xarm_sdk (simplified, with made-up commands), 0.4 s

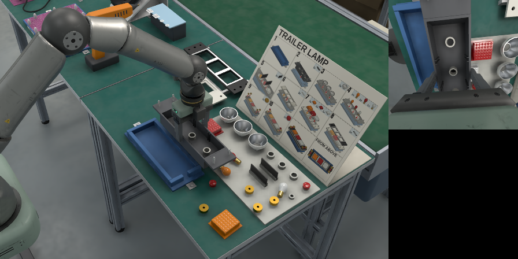R 624 -58 90, 0 0 -100, 100 -2 0, 79. Base. Camera 33 -871 1089, 42 57 -70, 81 -59 1
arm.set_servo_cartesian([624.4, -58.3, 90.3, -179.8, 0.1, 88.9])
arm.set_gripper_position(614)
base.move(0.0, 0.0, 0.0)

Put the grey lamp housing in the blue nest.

arm.set_servo_cartesian([617.8, -54.6, 90.2, -179.8, 0.2, 88.9])
arm.set_gripper_position(536)
